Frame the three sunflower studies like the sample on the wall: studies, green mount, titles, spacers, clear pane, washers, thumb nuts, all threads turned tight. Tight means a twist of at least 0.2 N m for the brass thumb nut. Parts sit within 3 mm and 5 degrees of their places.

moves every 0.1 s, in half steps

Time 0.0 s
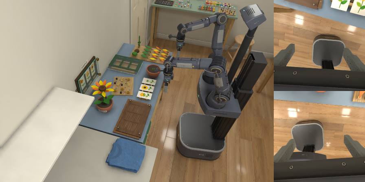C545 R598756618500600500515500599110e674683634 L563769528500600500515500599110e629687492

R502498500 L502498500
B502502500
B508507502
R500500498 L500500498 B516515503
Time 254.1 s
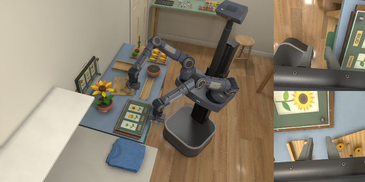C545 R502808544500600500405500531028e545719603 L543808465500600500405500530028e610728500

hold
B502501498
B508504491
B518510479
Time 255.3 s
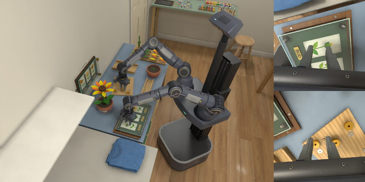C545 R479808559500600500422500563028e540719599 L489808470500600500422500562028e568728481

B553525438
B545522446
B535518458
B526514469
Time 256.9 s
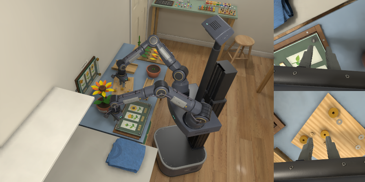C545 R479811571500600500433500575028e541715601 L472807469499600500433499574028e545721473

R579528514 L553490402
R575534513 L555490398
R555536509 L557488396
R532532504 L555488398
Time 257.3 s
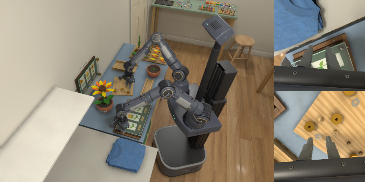C545 R492818573500600500433500575028e547711603 L483805448499600500433499574028e551710463

R514520502 L555490398
L555490398
L555490398e522480454
L555488398
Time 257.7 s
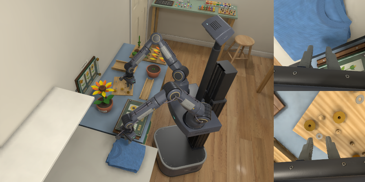C545 R493820573500600500433500575028e547712604 L494803427499600500433499574028e557704452

L553490402
L555488398
L555490400
L555490400
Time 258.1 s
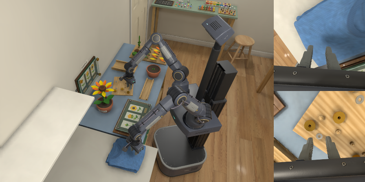C545 R493820573500600500433500575028e547712604 L505801406499600500433499574028e562701441

L552490404
L550490409
L539492426
L526494451
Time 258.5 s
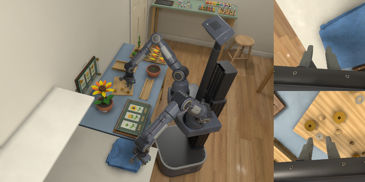C545 R493820573500600500433500575028e547712604 L514800389499600500433499574028e566700432

L515496474
hold
hold
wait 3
R500500500 L500500502
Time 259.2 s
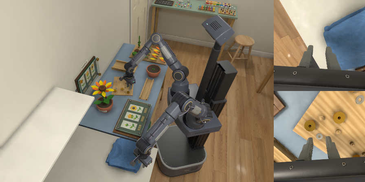C545 R493820573500600500433500575028e547712604 L515799387499600500433500574028e567701430

hold
L502498502
hold
L502498500
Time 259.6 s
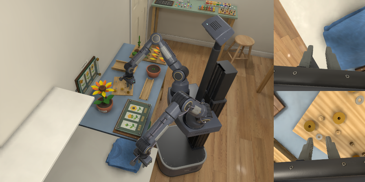C545 R493820573500600500433500575028e547712604 L515800387499600500433500574028e567701430

R504502500
R506518503e491516507
R506536503
R504538502
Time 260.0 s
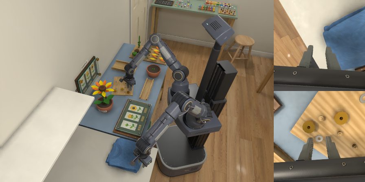C545 R494825574500600500433500575028e545715605 L515800387499600500433500574028e567701430

R504526500
R502514500
hold
hold
R502502500500500500494
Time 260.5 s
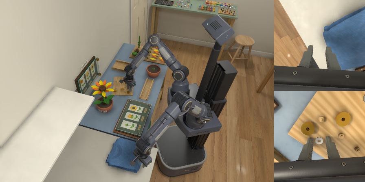C545 R494827574500600500433500574028e544717605 L515800387499600500433499574028e567701430

hold
hold
hold
hold
R502502502500500500494
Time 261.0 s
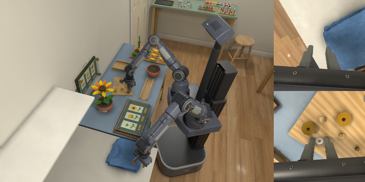C545 R494827574500600500433500574018e544717605 L515800387499600500433499574028e567701430

hold
R502502500500500500494
hold
R502502500500500500494
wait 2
R502482500
